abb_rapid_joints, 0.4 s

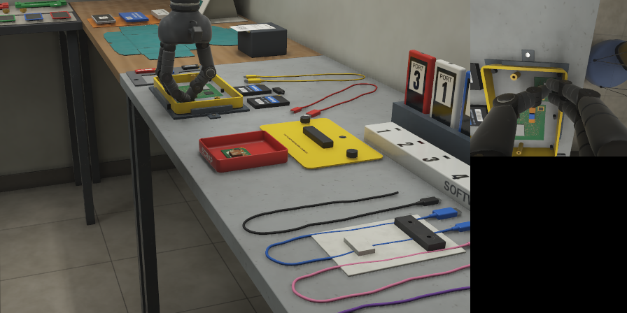R joints -7 125 1 129 -62 23 2, 505 -520 888, -2 2 -100, -70 71 3, 0, tips 0 -10 175, 15 4 175, -15 10 177. Torso joints 499. Base. Camera -637 -1195 1278, 83 41 -37, 44 -90 -1
MoveAbsJ [-7.2,124.5,1.2,128.9,-61.9,23.0,2.4], vmax, fine, tool0;
g_MoveTo 0.0;
Set_thumb [0.0,-9.8,174.6];
Set_index [15.2,4.0,174.8];
Set_middle [-15.2,9.6,177.4];
Set_torso [498.7];
Set_base [0.0,0.0,0.0];

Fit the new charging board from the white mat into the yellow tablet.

MoveAbsJ [-7.3,124.6,1.2,129.0,-61.9,22.9,2.5], vmax, fine, tool0;
g_MoveTo 7.6;
Set_thumb [0.0,-15.4,176.6];
Set_index [15.2,15.4,178.4];
Set_middle [-15.2,16.0,178.9];
Set_base [-0.1,-0.1,0.0];
